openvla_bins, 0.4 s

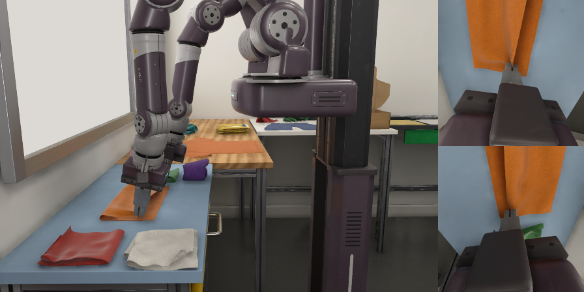R -171 105 1099, -25 96 12, -96 -24 -12, 2. L -186 149 873, -20 90 39, 97 24 -4, 2. Base. Camera 1136, -1 -98 -19

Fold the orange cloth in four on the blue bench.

128 128 128 128 128 128 7 129 128 128 128 128 128 8 128 128 128
